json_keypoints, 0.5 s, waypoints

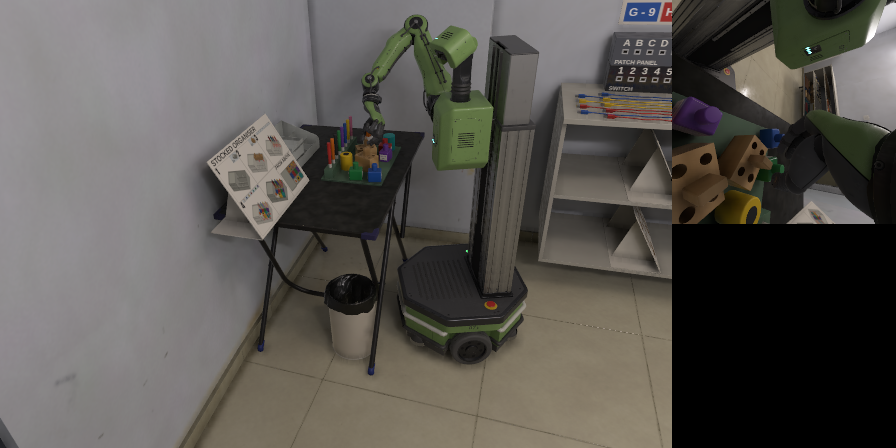R 361 -150 832, 51 29 -81, -57 82 -7, 29, tips 14 25 124, 24 68 125, 6 69 125, -10 40 66. Base. Camera 487 1719 1628, 1 -85 -53, -100 3 -6
{"arm": {"points": [299.9, -184.3, 929.2, 374.7, -169.9, 833.3, 346.7, -129.9, 830.0], "thumb": [14.4, 24.6, 124.3], "index": [23.8, 68.5, 125.0], "middle": [6.3, 68.8, 125.5], "ring": [-9.8, 40.2, 66.3]}, "base": [0.0, 0.0, 0.000]}

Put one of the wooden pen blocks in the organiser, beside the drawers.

{"arm": {"points": [300.6, -184.4, 890.1, 375.9, -168.9, 794.7, 347.4, -128.9, 791.4], "index": [23.8, 68.6, 125.1], "middle": [6.3, 69.1, 125.2], "ring": [-9.8, 40.2, 66.4]}}
